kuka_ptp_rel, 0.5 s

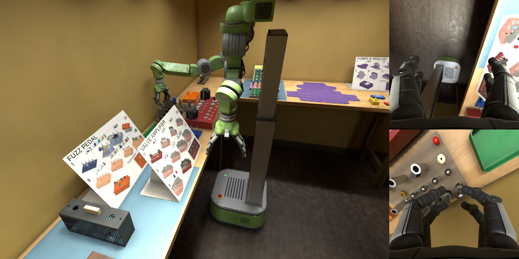R joints -26 33 29 39 134 127 102, 588 51 148, 0 -1 -100, 51 86 -1, 30, tips 18 -23 147, 18 22 147, -18 22 147, -18 -22 147. L joints 96 -30 92 51 120 148 -149, 46 575 203, 0 0 -100, 99 12 0, 126, tips 18 74 147, 18 -74 147, -18 -74 147, -18 74 147. Torso joints 837. Base. Camera -54 1258 722, 28 -81 -51, -95 -30 -4

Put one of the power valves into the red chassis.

R: PTP_REL {A1 -0.16, A2 6.40, A3 -7.29, A4 -3.74, A5 4.05, A6 -6.53, A7 5.67}
R: GRIP(31.4)
L: PTP_REL {A1 -0.06, A2 0.05, A3 -0.04, A4 -0.02, A5 -0.01, A6 -0.01, A7 0.06}
